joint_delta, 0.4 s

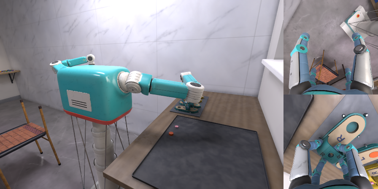R joints 36 73 -30 99 71 -100 28, 435 -488 55, -2 -16 -99, 100 -3 -1, 54, tips 0 -35 123, 12 0 117, 0 33 123, -10 0 116. L joints 47 90 -27 126 -77 100 -39, 340 376 187, 0 0 -100, 0 -100 0, 126, tips 0 73 123, 73 0 123, 0 -73 123, -73 0 123. Torso joints 409. Base. Camera -613 -705 509, 81 48 -33, 50 -87 -5

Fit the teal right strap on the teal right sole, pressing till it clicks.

R476504530473549528465485t500520493i497500498m499473490r503500499 B500500500
